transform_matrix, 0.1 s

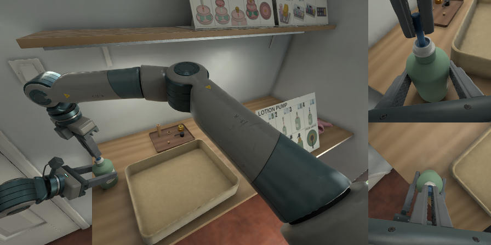R 575 205 177, 8 -6 -99, -62 -78 0, 8. L 580 198 65, 58 -58 -57, -71 -71 0, 71. Head -14 36. Camera 140 -18 586, 78 -20 -59, -24 -97 0
right matrix: 0.779 -0.621 0.085 0.575 -0.618 -0.784 -0.062 0.205 0.105 -0.004 -0.994 0.177; gripper: 0.008
left matrix: 0.405 -0.705 0.581 0.580 -0.400 -0.709 -0.581 0.198 0.822 0.003 -0.570 0.065; gripper: 0.071
head: -0.244 0.627

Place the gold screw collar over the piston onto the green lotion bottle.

right matrix: 0.779 -0.621 0.085 0.575 -0.618 -0.784 -0.062 0.204 0.105 -0.004 -0.994 0.177; gripper: 0.022
left matrix: 0.407 -0.705 0.580 0.581 -0.400 -0.709 -0.581 0.198 0.821 0.005 -0.571 0.065; gripper: 0.061
head: -0.241 0.627
